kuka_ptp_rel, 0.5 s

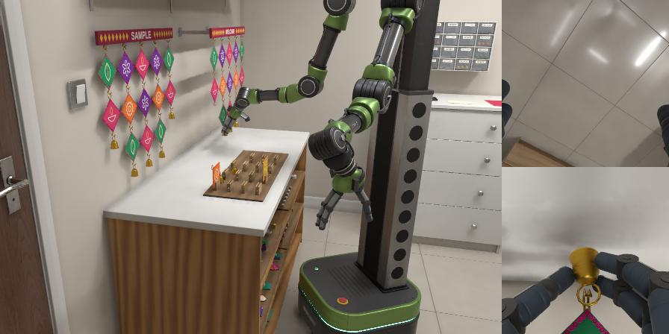R joints 41 11 73 -41 -50 -82, 490 -618 862, 44 -20 -88, 36 93 -3, 15, tips 0 -18 145, 12 17 147, -12 13 146. L joints 41 32 51 -27 -114 -45, 442 593 900, 0 0 -100, -100 0 0, 126, tips 0 75 145, 12 -74 147, -12 -74 147. Torso joints 753. Base. Camera 1007 1559 1423, -27 -91 -32, -96 29 1

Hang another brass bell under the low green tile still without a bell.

R: PTP_REL {A1 0.04, A2 1.38, A3 -3.34, A4 -1.10, A5 1.49, A6 1.69}
R: GRIP(0.7)
